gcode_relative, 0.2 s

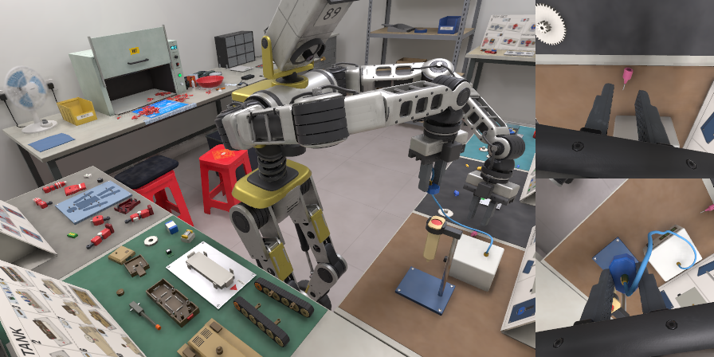R 449 -18 250, 0 1 -100, 44 90 1, 27. L 540 188 62, -4 -17 -98, 97 -23 0, 26. Base. Camera 616 -723 669, -60 62 -51, 75 66 -8

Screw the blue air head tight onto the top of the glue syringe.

T1 G91 G1 X26.3 Y-42.0 Z3.0 A0.1 B0.0 C15.6 S0.0
